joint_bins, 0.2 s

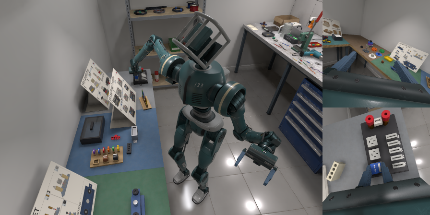R joints 56 118 -116 78 -95 38 98, -24 -788 79, -26 -40 -88, -83 56 -1, 27. L joints -23 6 78 140 -94 63 -31, 272 482 311, 99 11 -7, 11 -99 5, 110. Torso joints 483. Base. Camera 799 581 1029, -48 -59 -65, -76 65 -4

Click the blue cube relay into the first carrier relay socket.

129 125 124 126 129 126 129 44 128 128 128 129 128 128 128 255 128 128 128 128
